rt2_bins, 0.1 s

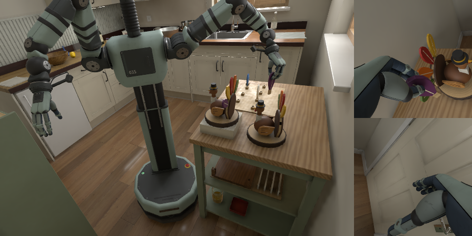R 453 -295 354, 0 0 -100, 100 0 0, 81, tips 13 -10 103, 18 89 104, 3 90 105, -11 90 102. L 200 639 283, 5 -15 -99, -93 -38 1, 3, tips 13 -29 104, 20 -45 105, 5 -45 105, -9 -36 46. Base. Camera 1064 110 699, -84 3 -55, 11 99 -11

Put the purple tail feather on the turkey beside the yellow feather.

0 128 128 128 128 128 128 0 128 128 128 128 128 128 128 128 128 128 128 128 128 128 128 128 128 128 255 128 128 128 128 128 128 128 128 128 128 128 128 129 128 123
